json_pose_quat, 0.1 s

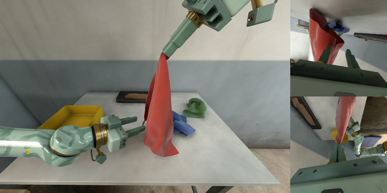R 477 -56 1218, 21 57 -79, -97 0 -26, 2. L 486 28 959, 56 -79 -26, 82 58 0, 47. Base. Head 0 32. Camera 226 0 1242, 85 0 -52, 0 -100 0
{"right": {"position": [0.477, -0.056, 1.218], "rotation": [0.297, -0.697, 0.642, 0.120], "gripper": 0.002}, "left": {"position": [0.486, 0.028, 0.959], "rotation": [0.540, 0.367, 0.704, -0.279], "gripper": 0.047}, "base": [0.000, 0.000, 0.000], "head": [0.000, 0.551]}

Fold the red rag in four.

{"right": {"position": [0.477, -0.056, 1.217], "rotation": [0.298, -0.696, 0.642, 0.120], "gripper": 0.001}, "left": {"position": [0.490, 0.022, 0.957]}, "head": [-0.002, 0.551]}
